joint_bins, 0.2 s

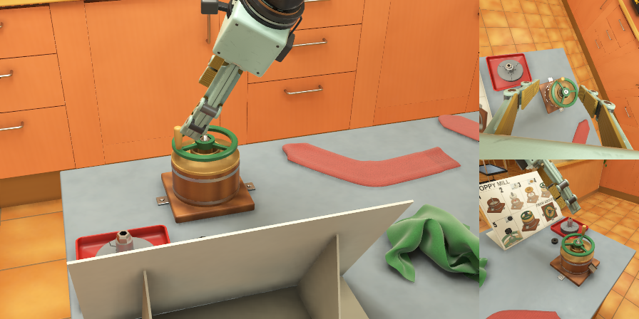R joints -31 31 115 -5 -1 -30, 771 440 249, 49 29 -82, 82 -47 32, 107. Torso joints 156. Camera -110 643 706, 81 -25 -53, -29 -96 1

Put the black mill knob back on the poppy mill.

123 133 120 145 156 75 103 128
